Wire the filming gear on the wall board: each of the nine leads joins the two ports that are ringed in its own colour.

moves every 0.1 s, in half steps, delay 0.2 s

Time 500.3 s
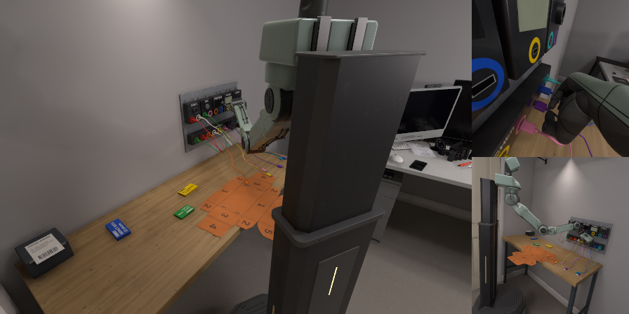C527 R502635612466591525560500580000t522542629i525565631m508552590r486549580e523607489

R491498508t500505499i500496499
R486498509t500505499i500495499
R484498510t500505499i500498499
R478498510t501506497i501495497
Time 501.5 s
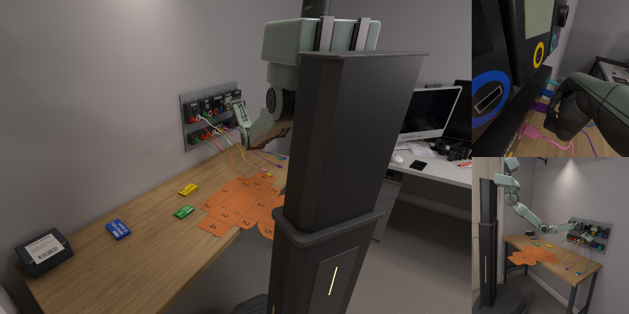C527 R501635614466591525560500580000t522548629i525563630m508552582r486549573e522603491

R499500502500500500500t501500495i500501496m500499504r500500504
R503500500t500486500i498515500m500498505r500500507
R503496500t500483501i497518501m500499504r500500506
R515482492t500484502i497519502m500500503
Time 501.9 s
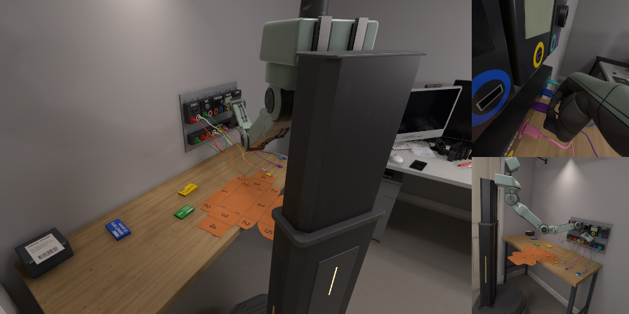C527 R501635614466591525560500580000t522545626i525566628m508551585r487549576e522605490

R528472477500498500500t500490501i499508501m499502503
R544474456500494500500t500498500i500501500
R554478438498488499500t500502500i500497500
R560482428497486500500
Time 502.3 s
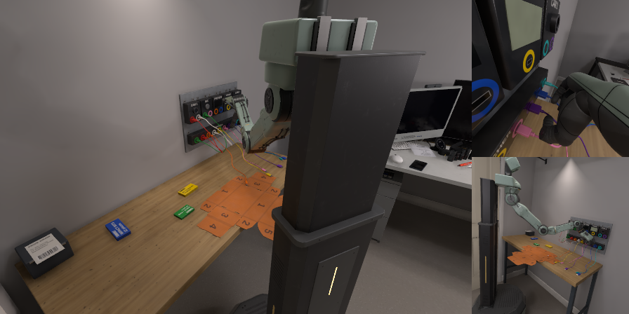C527 R507630608466590525559500581019t522529629i523583631m508552589r487549580e526609487

R563482422499484502500
R555486415500480500500
R549492410498476499500
R534502405497472497500
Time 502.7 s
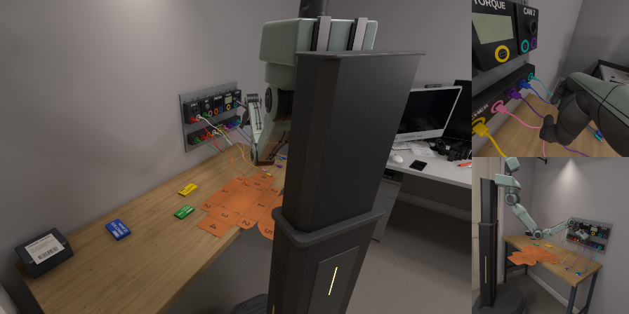C527 R520626591463590521549499587016t522532629i523581630m508552589r487549580e535620477

R519510402497468497500
R504516400495466496500
R496522401495462496500
R489526403495460496500
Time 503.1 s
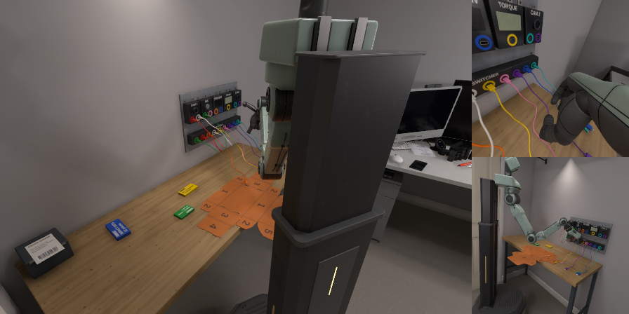C527 R525627570462592512528499596015t522532629i523581630m508552589r487549580e540629464

R485528402497462495500
R479528405498462496500
R476528408498462496500
R477530411498462496500
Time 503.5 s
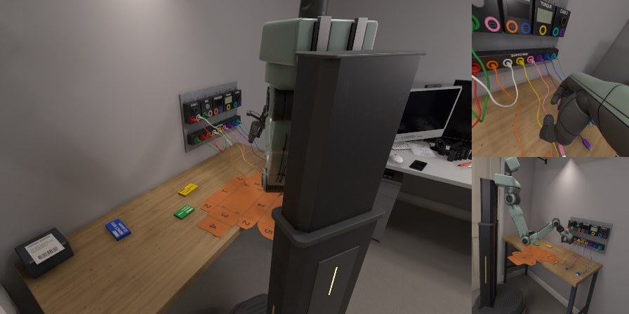C527 R522633548464593501500499600015t522532629i523581630m508552589r487549580e542636451

R473532413498462496500
R469532417498464496500
R466530420498466496500
R471526435498470499500
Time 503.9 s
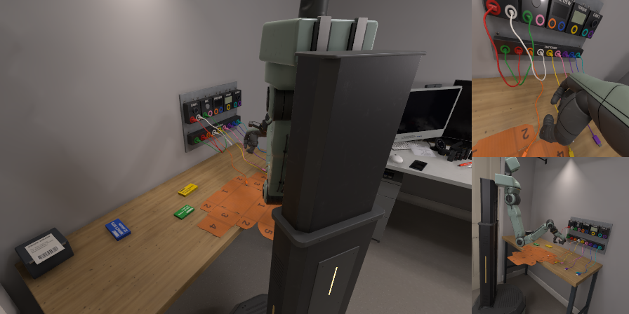C527 R516639528469595492473499596015t522532629i523581630m508552589r487549580e541641438

R480520453498478499500
R490510475498488499500
R497504492
hold
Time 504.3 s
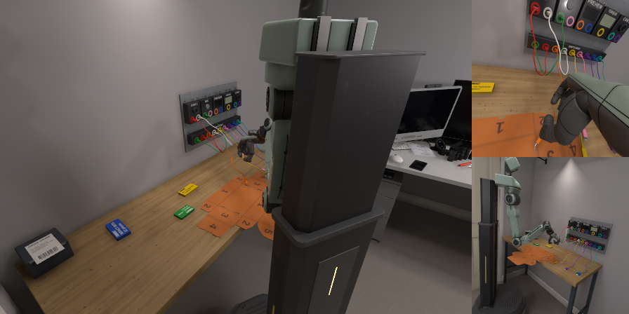C527 R512644517472595487457500590015t522532629i523581630m508552589r487549580e540642431

R500500500
hold
R500494500e500494500
R500482500e500482500
R500468500e500468500
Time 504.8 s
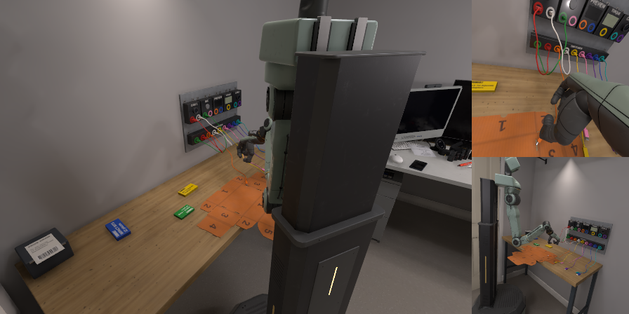C527 R512644517472595487457500590015t522532629i523581630m508552589r487549580e540642431

R500456500e502460501
R500448500e500456506
R500450500e500458506
R500458500e500460500
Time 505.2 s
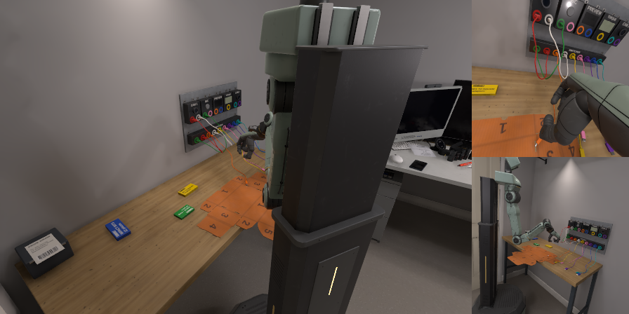C527 R512635517472595487457500590015t522532629i523581630m508552589r487549580e541634432

R500462500e500460497
R500462500e500460497
R500458500e500460500
R500458500e500460500
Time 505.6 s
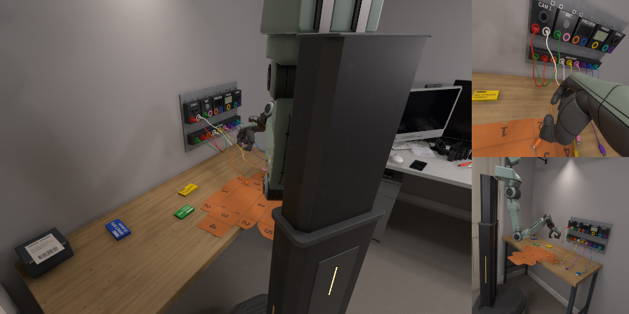C527 R512626517472595487457500590015t522532629i523581630m508552589r487549580e541625432

R500460500e501460498
R500460500e500460497
R500460500e500460497
R500464500e500460494
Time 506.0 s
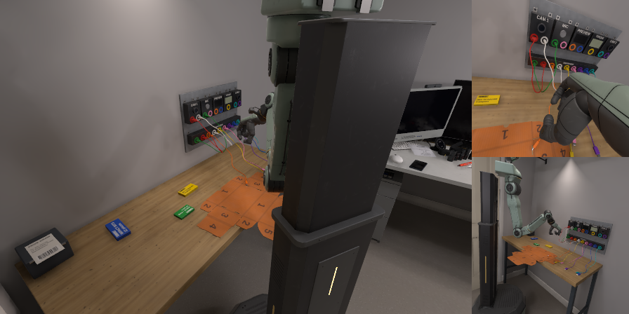C527 R512616517472595487457500590015t522532629i523581630m508552589r487549580e541615433

R500474500e501464490
R500488500e499480492
hold
hold
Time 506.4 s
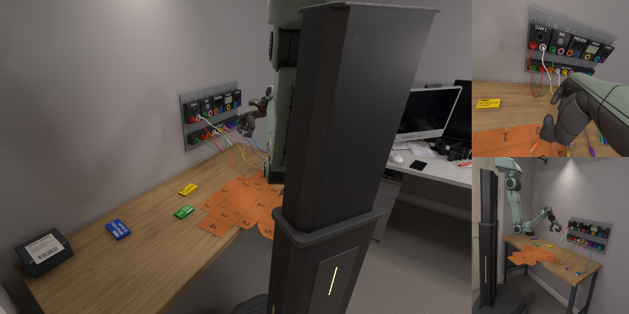C527 R512609517472595487457500590015t522532629i523581630m508552589r487549580e540608431

R500498500
hold
hold
B498500497
B494500490
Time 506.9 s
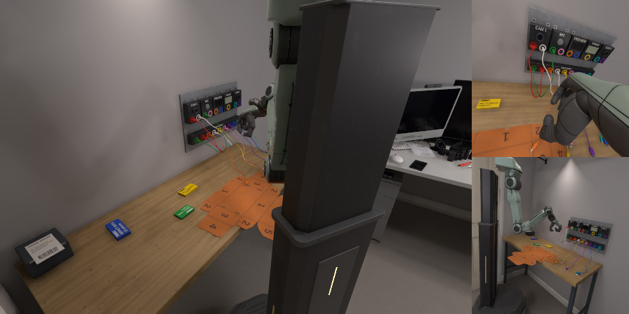C527 R512610517472595487457500590015t522532629i523581630m508552589r487549580e540608431

B488500482
B483500473
B478501465
R503498497 B473501457
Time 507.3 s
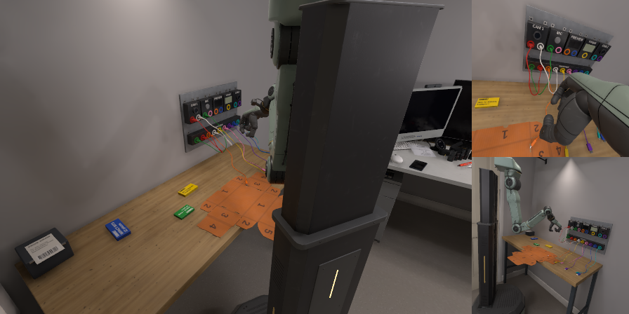C527 R518610516472595487460501592015t522532629i523581630m508552589r487549580e544608427

B469501453
R501498498 B466502447
B463502441
B460502439
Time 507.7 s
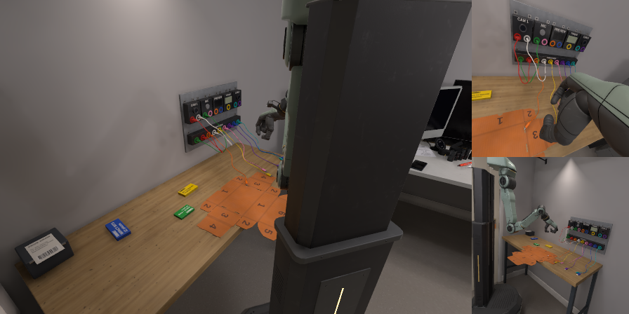C527 R539610506470595491473500596015t522532629i523581630m508552589r487549580e554608415

B459502438
B459502436
R500500500 B459503436
B459503436
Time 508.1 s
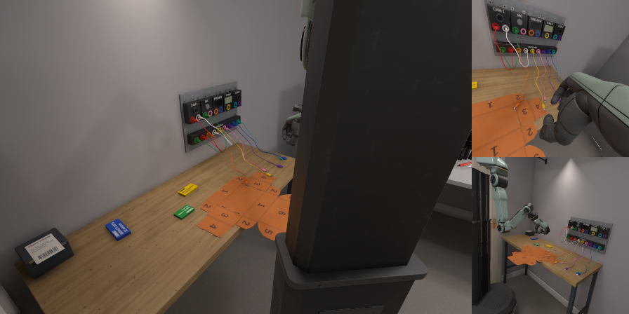C527 R566609488469595497492500600015t522532629i523581630m508552589r487549580e563608396

B461502441
B464502446
B467502448
R497500503 B470502454
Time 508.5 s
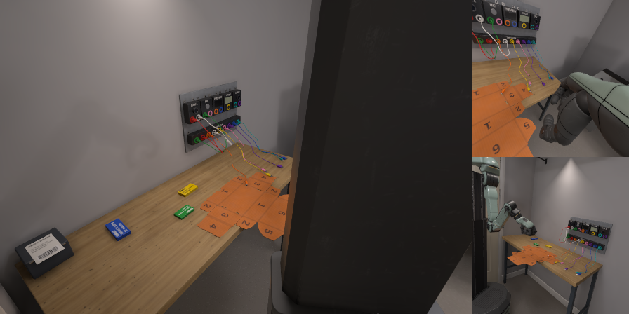C527 R590609466469595503511500599015t522532629i523581630m508552589r487549580e568608376

B475501462
B480501470
R497502503 B485501476
B490501484
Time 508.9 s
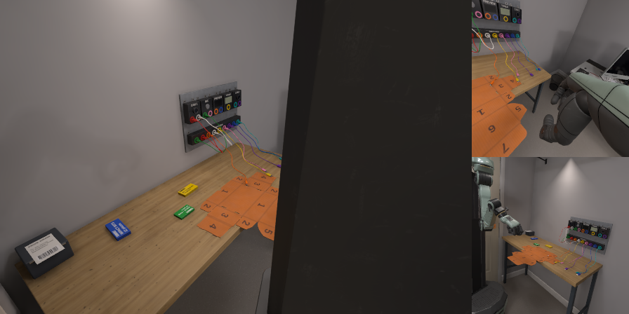C527 R603609447470595508525500597015t522532629i523581630m508552589r487549580e570608362

B496501492
R500500503 B501501495
B506501489
B512500479
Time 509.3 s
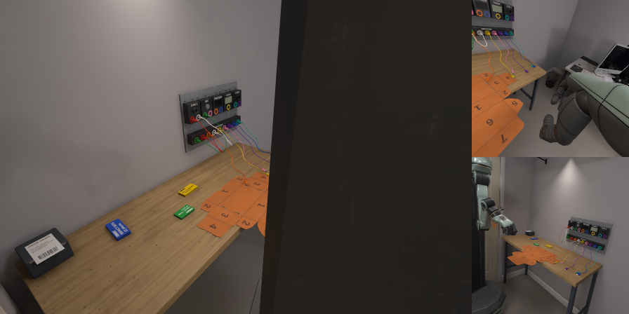C527 R606609442470595509529500596015t522532629i523581630m508552589r487549580e570608359

B517500469
B521500462
B526499455
R503500500 B530499447
